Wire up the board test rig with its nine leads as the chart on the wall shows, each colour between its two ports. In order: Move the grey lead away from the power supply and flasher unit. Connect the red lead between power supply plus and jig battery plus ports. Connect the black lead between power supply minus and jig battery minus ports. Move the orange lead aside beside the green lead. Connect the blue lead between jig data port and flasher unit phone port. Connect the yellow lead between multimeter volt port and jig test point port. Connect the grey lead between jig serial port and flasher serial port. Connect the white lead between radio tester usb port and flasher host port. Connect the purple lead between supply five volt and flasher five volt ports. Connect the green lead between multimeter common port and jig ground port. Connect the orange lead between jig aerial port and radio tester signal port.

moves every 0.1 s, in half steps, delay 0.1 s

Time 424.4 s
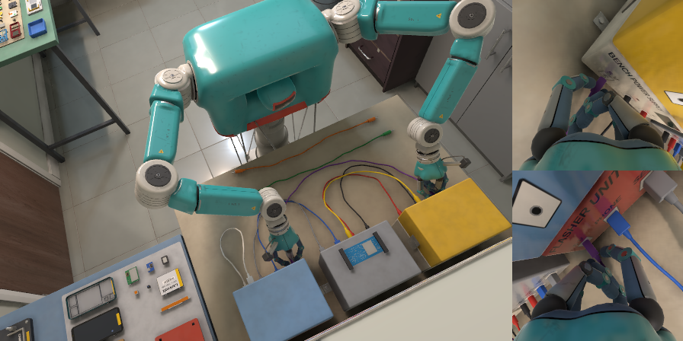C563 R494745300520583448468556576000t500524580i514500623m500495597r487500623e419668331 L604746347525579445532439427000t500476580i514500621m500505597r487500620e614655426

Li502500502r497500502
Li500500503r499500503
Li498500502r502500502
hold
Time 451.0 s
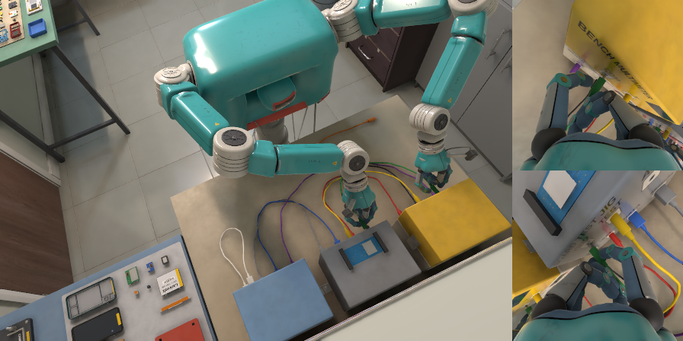C563 R545727321520584449469555578000t500524580i512500621m500495597r493500620e465665347 L597726344521583448532444424000t500476580i519500619m500505597r482500620e610642428

Li497500502r502500502
Li498500501
hold
hold
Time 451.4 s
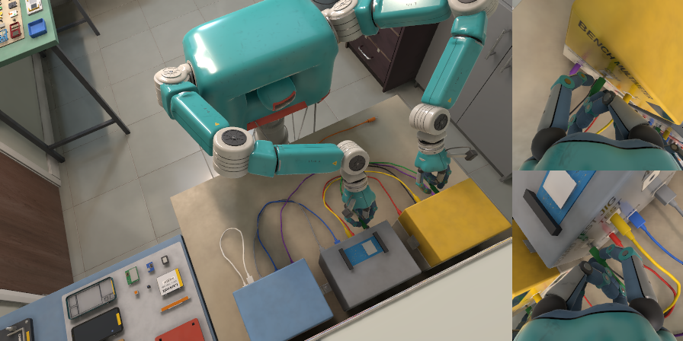C563 R545727321520584449469555578000t500524579i512500621m500495597r493500620e465665347 L597726344521583448532444424000t500476580i517500623m500505597r483500623e610642428

R501496496 L497498506
L494498511498498500500
R503496496498504500500 L494498515498496498500
L494500515
R499496494498496500500 L494500511500498500500
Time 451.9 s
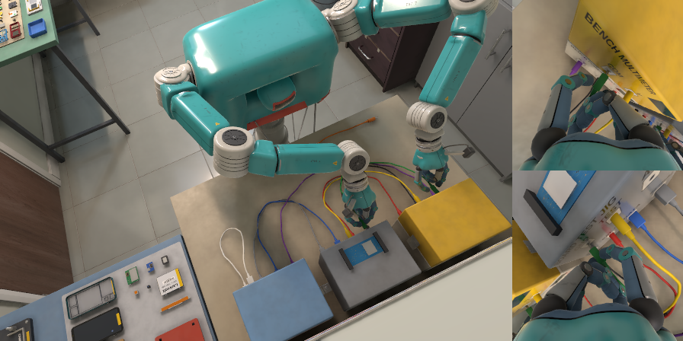C563 R546727321519584448470555578000t500524580i512500621m500495597r493500620e465665348 L596726347522582448533443425000t500476580i517500623m500505597r483500623e610642429

R497496493500490498500 L497498508
R499498496500500498500e498494500 L497498504500498500500
R502498498500510500500
R502496500498502502500
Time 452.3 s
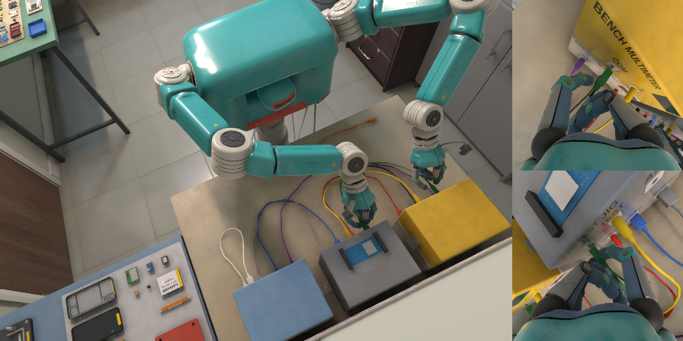C563 R545727321521583449469555577000t500524580i512500621m500495597r493500620e464664347 L595726348523582448534443425000t500476580i517500623m500505597r483500623e610642430

R496496497500490500500
R496496497500496500500
R500498500500506500500
R501498504
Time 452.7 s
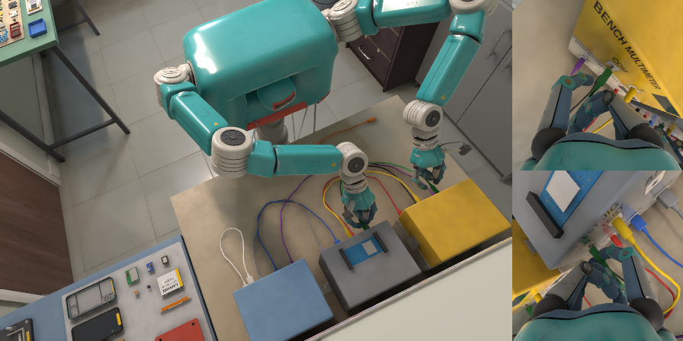C563 R545726320521583449468555577000t500524580i512500621m500495597r493500620e464664347 L595726348523582448534443425000t500476580i517500623m500505597r483500623e610642430

R497498504500500500500
hold
hold
hold
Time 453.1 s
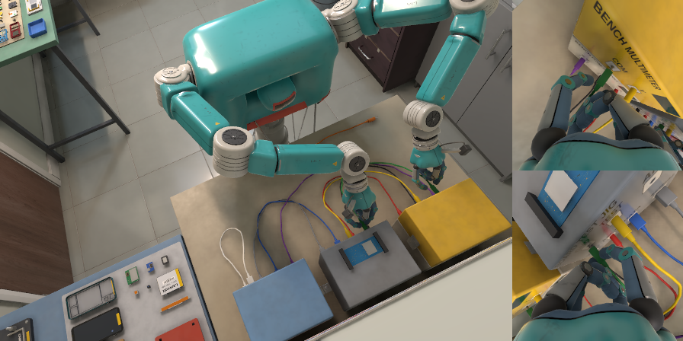C563 R545727321520583448470555578000t500524580i512500621m500495597r493500620e465664348 L595726348523582448534443425000t500476579i517500623m500505597r483500623e610642430

hold
Ri502500499r498500499
R499496504i507500499r493500499
Ri507500499
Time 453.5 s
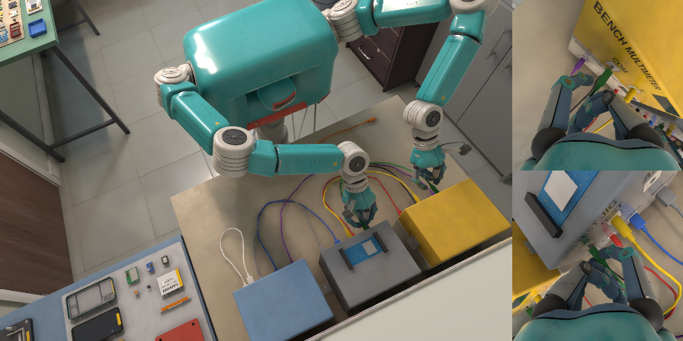C563 R545727321520583448469555578000t500524579i513500621m500495597r493500620e465664348 L595726348523582448534443425000t500476580i517500623m500505597r483500623e610642430

Ri507500499r493500500
Ri502500501r492500502
Ri499500502r495500503
Ri496500502r498500503
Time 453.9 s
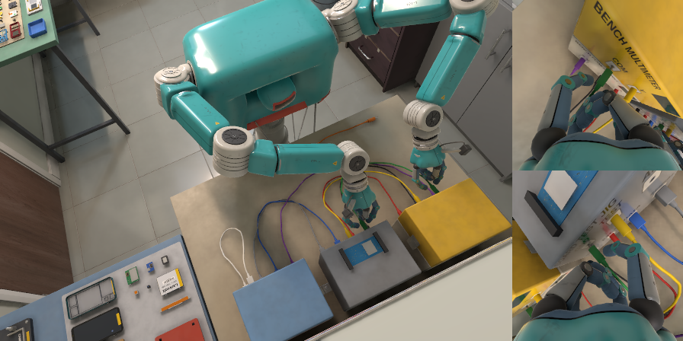C563 R545727321520583449469555578000t500524580i519500620m500495597r486500619e465664348 L595726348523582448534443425000t500476580i517500623m500505597r483500623e610642430

Ri497500502
Rr501500501
Rr501500501
hold
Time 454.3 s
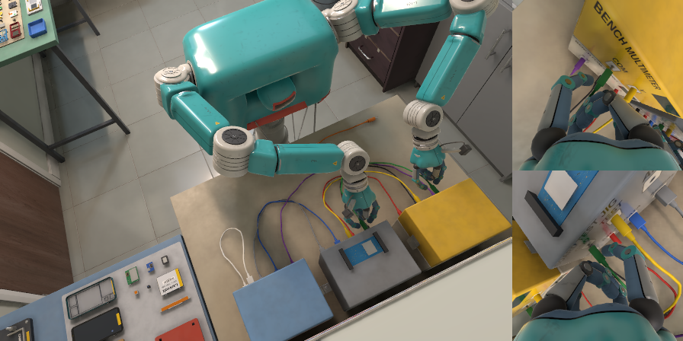C563 R545727321520583448469555578000t500524580i517500623m500495597r483500622e465664348 L595726348523582448534443425000t500476580i517500623m500505597r483500623e610642430

hold
R495498505498498500500
R492498511498498498500
R492498513498498498500
R492498513498496498500
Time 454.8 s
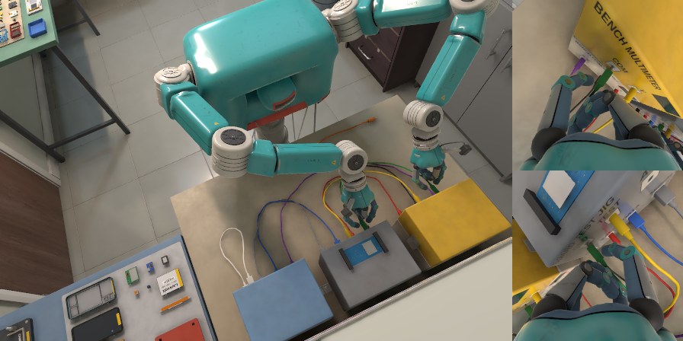C563 R545727322521583448469556577000t500524580i517500623m500495597r483500623e464663347 L595726348523582448534443425000t500476580i517500623m500505597r483500623e610642430

R495498509
R495496507498498500500
hold
hold
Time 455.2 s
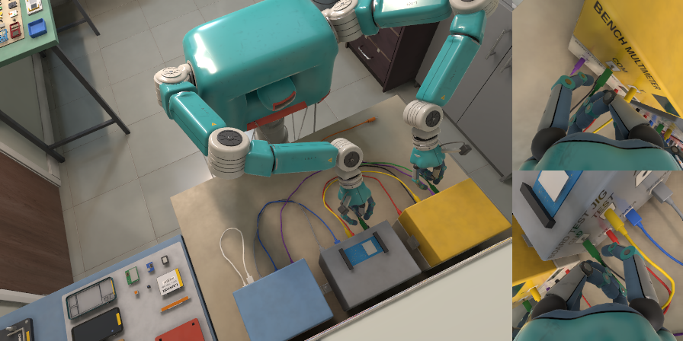C563 R543727324523582447468557576000t500524580i517500623m500495597r483500623e462662346 L595726348523582448534443425000t500476579i517500623m500505597r483500623e610642430

R500498502
hold
Li493500500r507500500
hold
Li493500500r507500500
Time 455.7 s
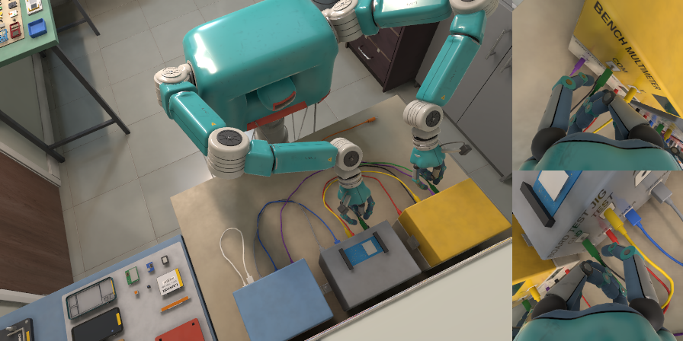C563 R543727324523582447468557575000t500524580i517500623m500495597r483500623e462662346 L595726348523582448534443425000t500476580i514500623m500505597r485500623e610642430

Li492500499r508500499
hold
Lr505500499
Li493500497r507500497
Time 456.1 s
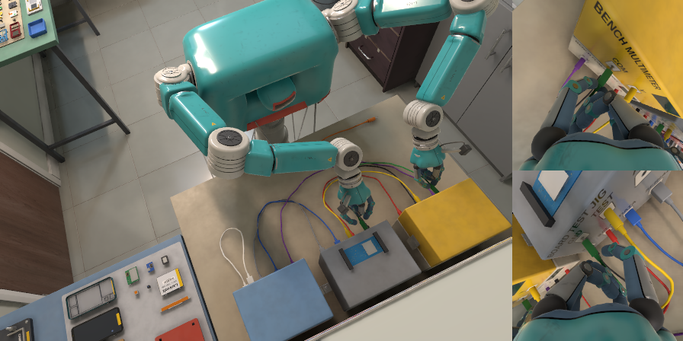C563 R543727324523582447468557575000t500524580i517500623m500495597r483500623e462662346 L595726348523582448534443425000t500476579i509500624m500505597r491500624e610642430

Li490500496r510500496
Li488500494r513500494
Li486500492r514500493
Li485500491r515500491
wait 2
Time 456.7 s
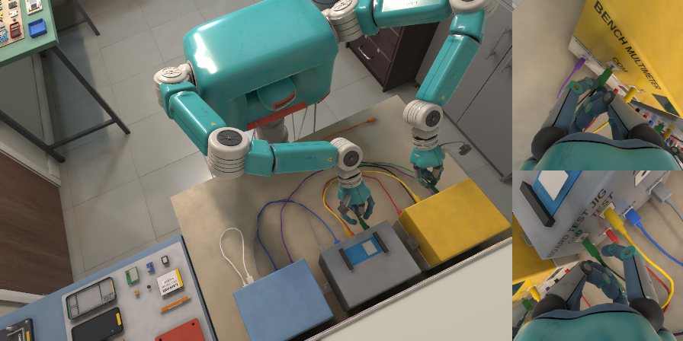C563 R543727324523582447468557575000t500524580i517500623m500495597r483500623e462662346 L595726348523582448534443425000t500476580i508500624m500505597r493500624e610642430

Ri493500500r507500500
hold
Ri493500500r507500500
Ri492500499r508500499
hold
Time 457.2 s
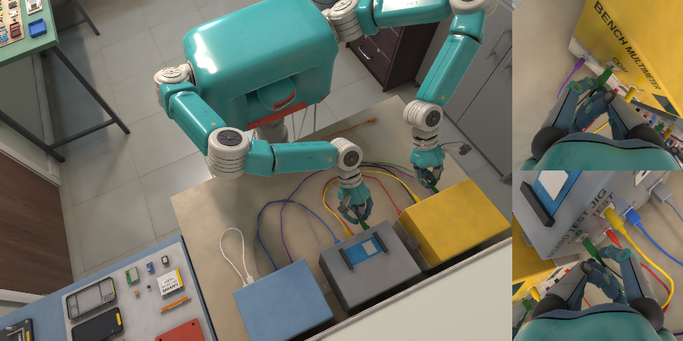C563 R543727324523582447468557575000t500524580i511500623m500495597r489500623e462662346 L595726348523582448534443425000t500476579i508500624m500505597r493500624e610642430

hold
Ri493500497r507500497
Ri490500496r510500496
Ri488500494r512500493
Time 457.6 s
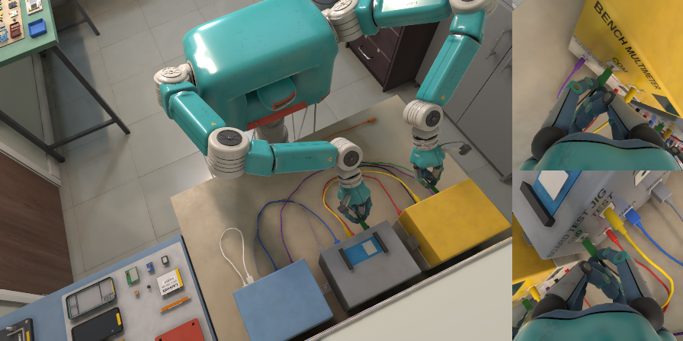C563 R543727324523582447468557575000t500524580i508500623m500495597r492500624e462662346 L595726348523582448534443425000t500476580i508500624m500505597r493500624e610642430

Ri486500492r514500491
Ri485500490
Ri485500491r515500491
hold
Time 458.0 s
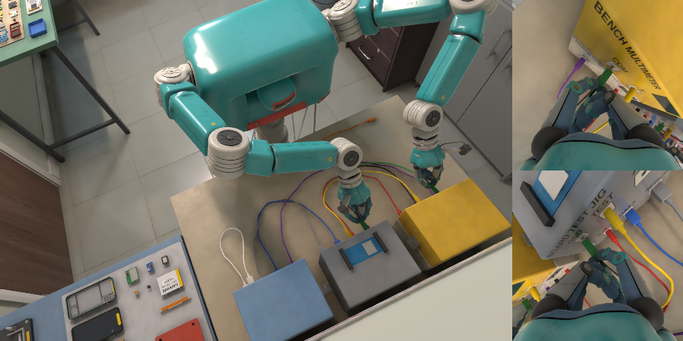C563 R543727324523582447468557575000t500524580i507500623m500495597r492500623e462662346 L595726348523582448534443425000t500476580i508500624m500505597r493500624e610642430

R500494500 L500494500
R501492496 L501492496
R503494490 L503494490
R504496486 L504496486
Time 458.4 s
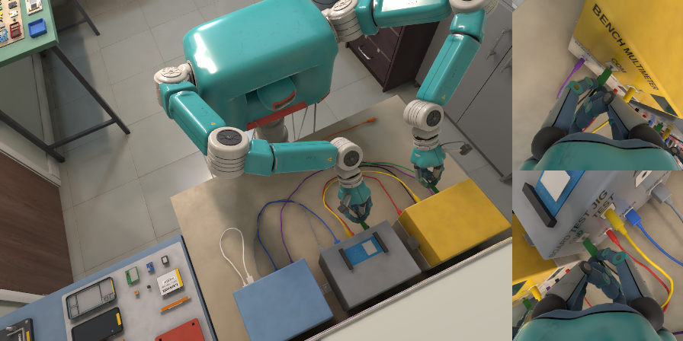C563 R543726324523582448468557576000t500524580i507500623m500495597r492500623e462662346 L595725348523582448534443425000t500476580i508500624m500505597r493500624e610642430

R504496486 L506496487
R504496486 Li496500497r503500497
Li494500495r505500496
Ri498500498r503500498 Li493500495r506500495
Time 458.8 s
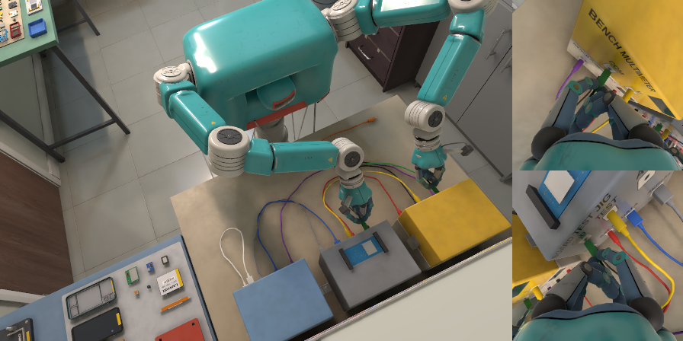C563 R544726323523582448468557576000t500524580i507500623m500495597r493500623e463663346 L595725347523582448534443425000t500476580i508500623m500505597r492500623e610642429

Ri496500497r505500497 Li490500493r509500494
Ri494500496r507500496 Li487500493r511500494
R502498488i492500495r509500495 Li489500495r511500495
R504500486i489500495r511500495 L506496489
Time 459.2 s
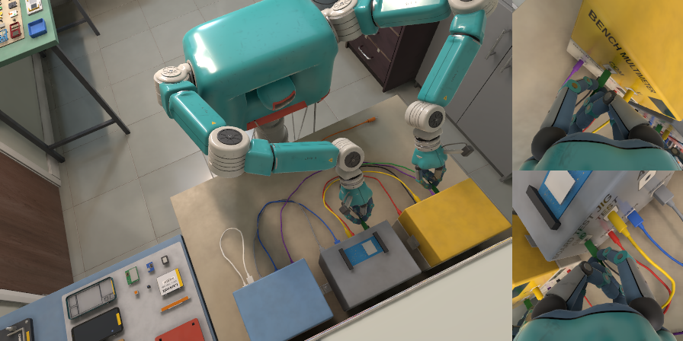C563 R544726323523582448468557576000t500524580i508500623m500495597r492500623e463663346 L595725347523582448534443425000t500476579i508500622m500505597r492500622e610642429

R507502483 L508498485
R505502481 L509500481
R503502478 L507502479i497500499r503500499
R501502478 L505500481i494500499r505500499
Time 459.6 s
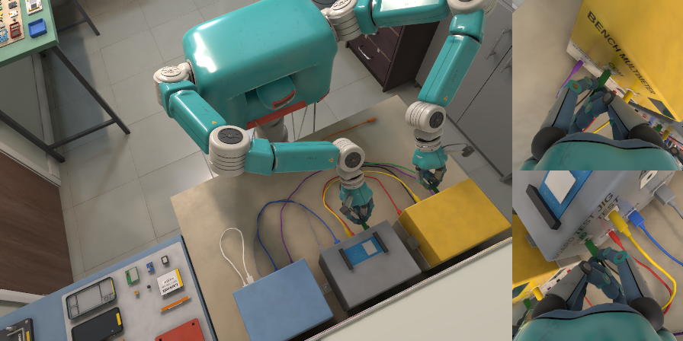C563 R544726323523582448467557576000t500524580i508500623m500495597r493500623e463663347 L596725346523582448534443425000t500476580i508500623m500505597r492500623e610642428

R501498478i496500499r502500499 L502498486i492500498r508500498
Ri494500498r504500498 Li491500497r509500497
R504500484i492500497r505500497 L506498487i488500495r511500495
Ri489500495r508500496 Li486500493r512500493
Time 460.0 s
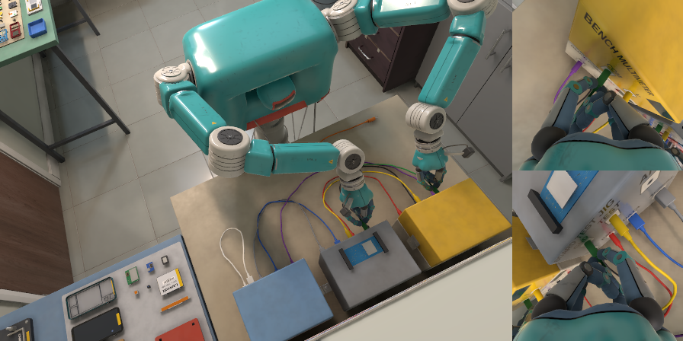C563 R544726322523582448468557576000t500524580i508500623m500495597r492500623e463663346 L596725346523583448534443425000t500476579i509500624m500505597r493500624e609643428

Ri487500493r510500494 L506498487
Ri485500491r511500493
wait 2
R503500492 L503498490
R501498496 L503498496
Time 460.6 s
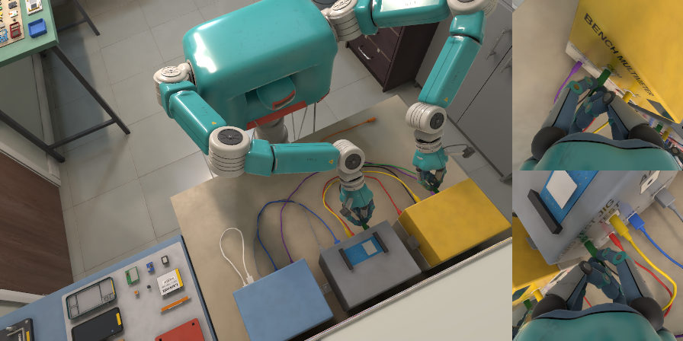C563 R544726322522582448468557576000t500524580i507500623m500495597r492500623e463663346 L596725346523583449534444425000t500476580i508500624m500505597r493500623e609642428

R500498498 L500498498
R500498502 L500498502
hold
hold
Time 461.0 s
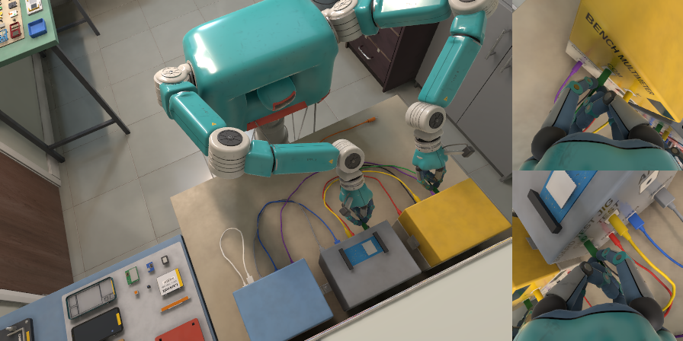C563 R544726322523582447468557575000t500524580i507500623m500495597r492500623e463663346 L596725346523582448534443425000t500476580i508500624m500505597r493500624e610642429

Li504500500r494500500
Li507500500r493500500
Li507500500r493500500
Li508500500r493500500
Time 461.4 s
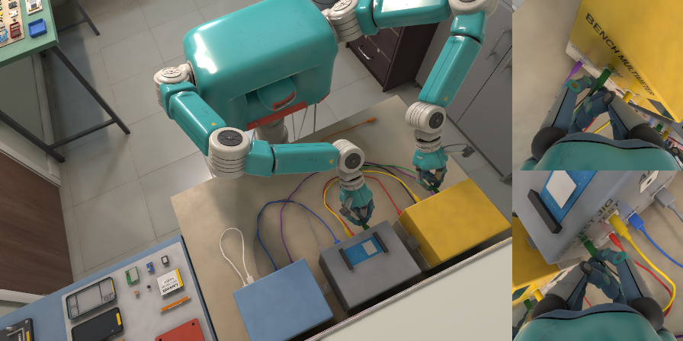C563 R544726322523582447468557575000t500524580i507500623m500495597r492500623e463663346 L596725346523582448534443425000t500476580i512500624m500505597r489500623e610642429

Li502500500r498500500
Li499500500
Li497500499r501500500
Lr501500500
hold
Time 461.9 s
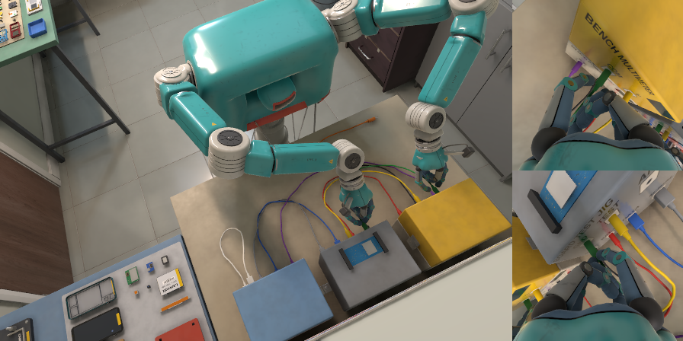C563 R544726322523582447468557575000t500524580i507500623m500495597r492500623e463663346 L596725346523582448534443425000t500476580i514500624m500505597r486500623e610643429

hold
Ri507500500r493500500
hold
Ri507500500r493500500
Ri508500500r494500500 L498496502
Ri503500500r499500500
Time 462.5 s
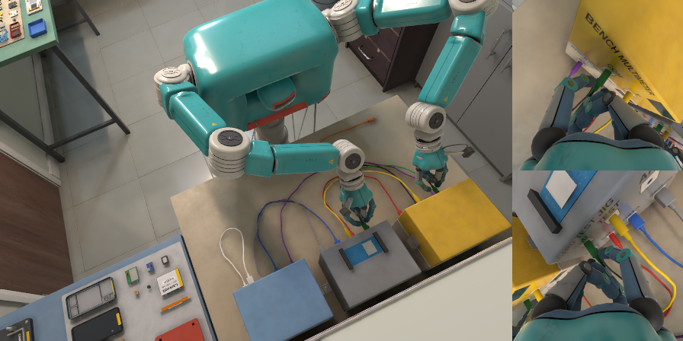C563 R544726322523582447468557575000t500524579i512500623m500495597r487500622e463663346 L596726346523582448534443425000t500476580i513500623m500505597r486500623e610643429

Ri500500501r501500501
hold
hold
hold
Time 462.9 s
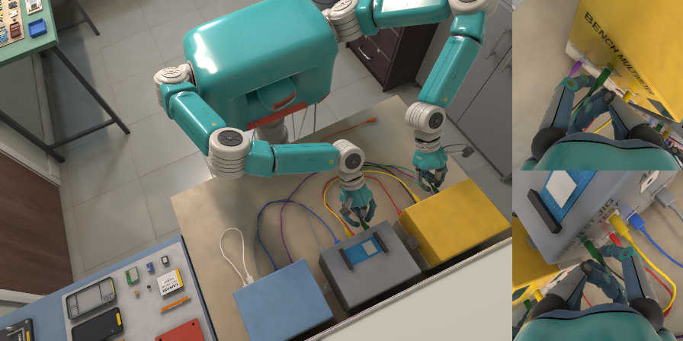C563 R544726322523582447468557575000t500524580i515500623m500495597r486500623e463663346 L596725346523582448534443425000t500476580i513500623m500505597r486500623e610642429

R491484521 L493486521
R481472544 L484474542
R472458567500504500500e488456502 L472460563498498500500
R464454576500508500500e489450506 L467456572498494500500
